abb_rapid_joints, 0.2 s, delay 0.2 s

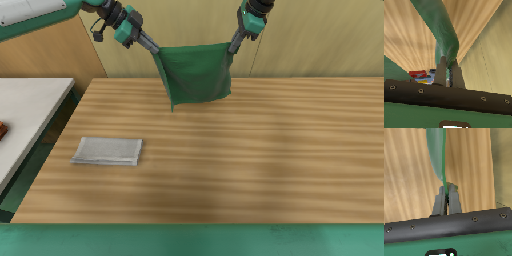R joints 121 33 -117 87 121 -63 -46, 687 -134 1156, 20 31 -93, 98 -1 21, 4. L joints 105 42 -99 87 125 -58 121, 689 125 1152, 16 -64 -75, 97 -2 23, 6. Torso joints 651. Base. Head 0 52. Camera 132 0 1435, 61 0 -79, 0 -100 0
T_ROB_R: MoveAbsJ [121.3,32.8,-116.7,86.6,120.6,-62.5,-46.2], vmax, fine, tool0;
T_ROB_R: g_MoveTo 4.3;
T_ROB_L: MoveAbsJ [105.4,41.8,-98.6,86.6,125.4,-57.8,121.4], vmax, fine, tool0;
T_ROB_L: g_MoveTo 6.4;
Set_torso [651.3];
Set_base [0.0,0.0,0.0];
Set_head [-0.1,52.0];

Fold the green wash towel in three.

T_ROB_R: MoveAbsJ [121.4,32.9,-116.8,86.8,120.2,-62.2,-46.1], vmax, fine, tool0;
T_ROB_R: g_MoveTo 6.5;
T_ROB_L: g_MoveTo 6.8;
Set_base [0.0,0.2,0.0];
Set_head [-0.2,52.0];
